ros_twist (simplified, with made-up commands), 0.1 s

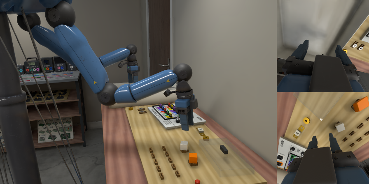R 406 -591 95, 7 -8 -99, -96 -27 -5, 42. L 616 20 134, 0 0 -100, -34 -94 0, 94. Base. Camera -293 -1116 497, 62 74 -28, 76 -65 -4

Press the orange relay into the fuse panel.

right_twist: {linear: {x: -0.167, y: -0.166, z: -0.037}, angular: {x: -0.15, y: -0.01, z: 0.68}}
right_gripper: {position: 0.042}
left_twist: {linear: {x: 0.000, y: 0.000, z: 0.000}, angular: {x: 0.00, y: 0.00, z: 0.00}}
left_gripper: {position: 0.094}
cmd_vel: {linear: {x: 0.000, y: 0.000}, angular: {z: 0.00}}
